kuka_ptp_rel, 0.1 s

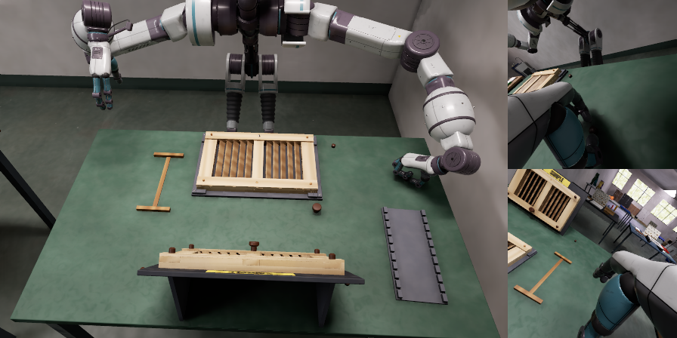R joints 32 70 37 134 77 -100 30, 501 -459 279, 0 0 -100, 100 0 0, 119, tips 21 -14 152, 30 130 154, 6 130 155. L joints 123 66 -111 63 128 -101 -136, 632 620 0, -2 -3 -100, 64 77 -4, 14, tips 24 -34 133, 26 -82 135, 9 -54 93. Torso joints 377. Base. Camera 1493 80 1055, -64 -3 -76, -4 100 0

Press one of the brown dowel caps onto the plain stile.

L: PTP_REL {A1 -0.19, A2 -0.12, A3 0.05, A4 -0.12, A5 0.01, A6 0.11, A7 -0.06}
L: GRIP(13.8)
